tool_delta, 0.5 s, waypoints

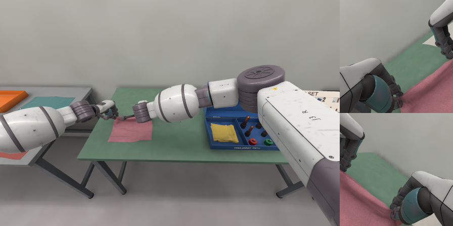R -160 588 584, -2 97 24, -11 -25 96, 0, tips 22 50 154, 31 66 155, 6 61 154. L -357 587 586, 3 97 25, -12 25 -96, 0, tips 22 -47 154, 32 -63 155, 6 -59 154. Base. Head 0 44. Camera 645, 0 69 72, 100 0 0

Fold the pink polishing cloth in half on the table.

R502480515514501500500t502526490i498483492m501492496 L502518514487500501500t503469487i497522490m501508496 B500500500
